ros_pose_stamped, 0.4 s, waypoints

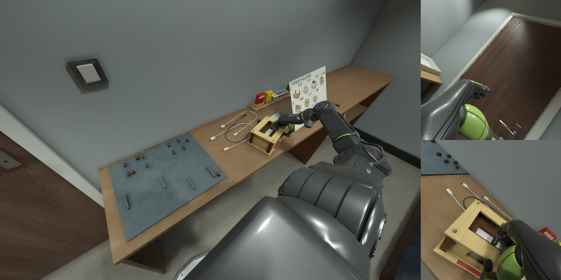R 293 -708 93, 8 5 -100, 98 15 9, 16, tips 17 25 107, 18 67 108, 6 45 63, -10 43 56, -22 42 51. L 254 436 389, 90 -44 0, -42 -85 -33, 96, tips 15 12 123, 21 -106 124, 4 -106 125, -13 -107 122, -28 -104 102. Base. Head -40 45. Camera 80 -54 633, 54 -45 -71, -64 -77 0
right_pose: {position: {x: 0.2931, y: -0.7078, z: 0.0933}, orientation: {x: 0.651, y: 0.758, z: 0.046, w: 0.014}}
right_gripper: {position: 0.0165}
right_thumb: {thumb_x: 0.0169, thumb_y: 0.0247, thumb_z: 0.1069}
right_index: {index_x: 0.0175, index_y: 0.0673, index_z: 0.1080}
right_middle: {middle_x: 0.0062, middle_y: 0.0451, middle_z: 0.0628}
right_ring: {ring_x: -0.0100, ring_y: 0.0432, ring_z: 0.0556}
right_little: {little_x: -0.0219, little_y: 0.0417, little_z: 0.0512}
left_pose: {position: {x: 0.2537, y: 0.4355, z: 0.3886}, orientation: {x: 0.652, y: -0.273, z: 0.706, w: 0.043}}
left_gripper: {position: 0.0960}
left_thumb: {thumb_x: 0.0150, thumb_y: 0.0120, thumb_z: 0.1231}
left_index: {index_x: 0.0211, index_y: -0.1056, index_z: 0.1242}
left_middle: {middle_x: 0.0040, middle_y: -0.1062, middle_z: 0.1253}
left_ring: {ring_x: -0.0126, ring_y: -0.1069, ring_z: 0.1215}
left_little: {little_x: -0.0282, little_y: -0.1044, little_z: 0.1022}
base: {forward: 0.0000, left: 0.0000, turn_left: 0.000}
head: {pan: -0.699, tilt: 0.792}

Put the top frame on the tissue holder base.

right_pose: {position: {x: 0.2929, y: -0.7077, z: 0.0922}, orientation: {x: 0.651, y: 0.758, z: 0.047, w: 0.015}}
right_gripper: {position: 0.0177}
right_thumb: {thumb_x: 0.0169, thumb_y: 0.0227, thumb_z: 0.1069}
right_index: {index_x: 0.0174, index_y: 0.0693, index_z: 0.1080}
right_middle: {middle_x: 0.0063, middle_y: 0.0444, middle_z: 0.0626}
right_ring: {ring_x: -0.0101, ring_y: 0.0435, ring_z: 0.0553}
right_little: {little_x: -0.0213, little_y: 0.0409, little_z: 0.0515}
left_pose: {position: {x: 0.2537, y: 0.4357, z: 0.3885}, orientation: {x: 0.653, y: -0.272, z: 0.706, w: 0.044}}
head: {pan: -0.697, tilt: 0.792}
